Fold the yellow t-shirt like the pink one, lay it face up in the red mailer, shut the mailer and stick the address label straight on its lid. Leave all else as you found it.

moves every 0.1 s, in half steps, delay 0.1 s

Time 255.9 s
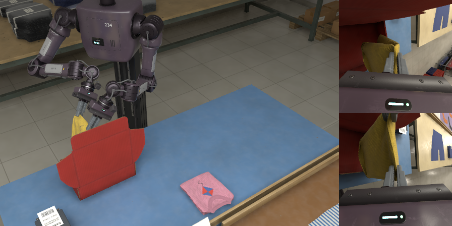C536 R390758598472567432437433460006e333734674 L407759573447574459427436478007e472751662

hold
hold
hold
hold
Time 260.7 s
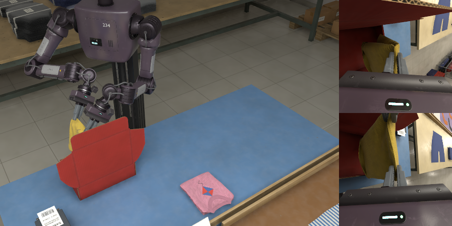C536 R390760592473567431437434460006e329733669 L406760566449575458426437477007e470751657

R504514474501496496500 L504514474498496494500
R502516485499496496500 L502516485499496496500
R498520494499500496500 L498518494497498497500
R496522499501500496500 L498522501499500496500
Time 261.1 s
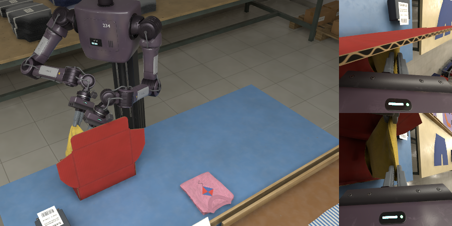C536 R390764586476568431436435458006e327728664 L406764560453576456425439475007e476751651

R496524499503500497500 L498526501501500497500
R496528499503500497500 L497528499501500497500
R498532501 L500532500501500497500
R499534503501500497500 L498534501501500497500
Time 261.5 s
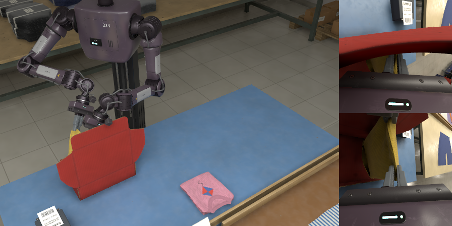C536 R389770585478570432434438457006e325724661 L406770560455578456423441475007e481750650

R501536502501500496500 L501538502501500497500
R501536502 L501536502501500497500
R501522502501500497500 L501522504
L501504502
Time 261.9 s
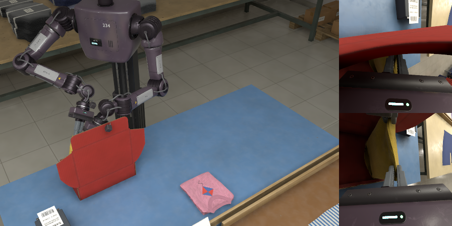C536 R389778585479571432433439457006e323717656 L405779560457579457422443474007e485750649

hold
hold
hold
hold
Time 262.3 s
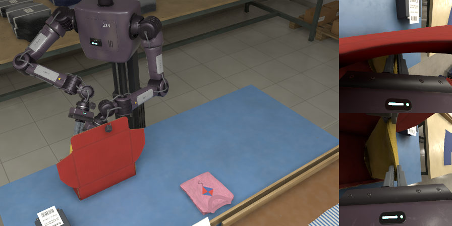C536 R389778585480571433433440457006e323717656 L405779560456579457422443474007e486750649

R499500503 L499498503
hold
hold
hold
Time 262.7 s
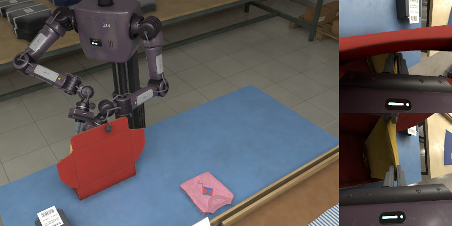C536 R389778585480571433433440456006e323717656 L405779560456579457422443474007e486750649

hold
hold
hold
hold
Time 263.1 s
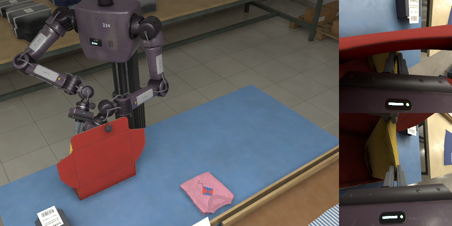C536 R389778585480571433433440457006e322717656 L405779560456579457422443474007e486750649

hold
hold
hold
R509508508 L509508508501500497500
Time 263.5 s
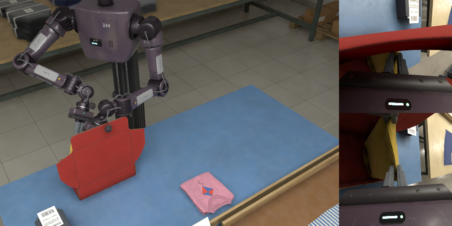C536 R389778585480571433433440457006e323717656 L405779560456579457422443474007e486750649

R517516514501500497500 L517518514
R519520515503500495500 L521522514501500497500
R519522515503500495500 L521520514503500497500e515498502
R519520513 L519520513503500495500e515498500
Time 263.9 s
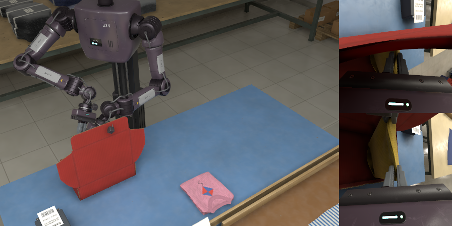C536 R392782587482573434432442456006e324717655 L409783562458581459421445473007e488750651

R519520513503500497500 L519522513503500495500
R519522515503500495500 L519522515503500495500
R519520515503500495500 L519520515503500495500
R519520515503500495500 L519520515503500495500
